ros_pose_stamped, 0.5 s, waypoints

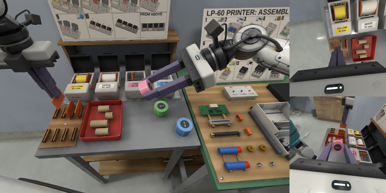R 419 66 149, -24 83 -50, 96 28 0, 49. L 372 366 106, 0 0 -100, 28 -96 0, 2. Base. Head 12 49. Camera 146 17 426, 65 14 -75, 21 -98 0
right_pose: {position: {x: 0.4188, y: 0.0661, z: 0.1491}, orientation: {x: -0.522, y: -0.692, z: -0.299, w: 0.400}}
right_gripper: {position: 0.0494}
left_pose: {position: {x: 0.3724, y: 0.3662, z: 0.1058}, orientation: {x: 0.990, y: 0.140, z: 0.002, w: 0.002}}
left_gripper: {position: 0.0017}
base: {forward: 0.0000, left: 0.0000, turn_left: 0.000}
head: {pan: 0.213, tilt: 0.848}

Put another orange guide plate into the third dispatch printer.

right_pose: {position: {x: 0.4193, y: 0.0657, z: 0.1488}, orientation: {x: -0.522, y: -0.691, z: -0.299, w: 0.400}}
right_gripper: {position: 0.0397}
left_pose: {position: {x: 0.5075, y: 0.2243, z: 0.1224}, orientation: {x: 0.990, y: 0.140, z: 0.023, w: -0.005}}
left_gripper: {position: 0.0005}
base: {forward: 0.0000, left: 0.0001, turn_left: 0.000}
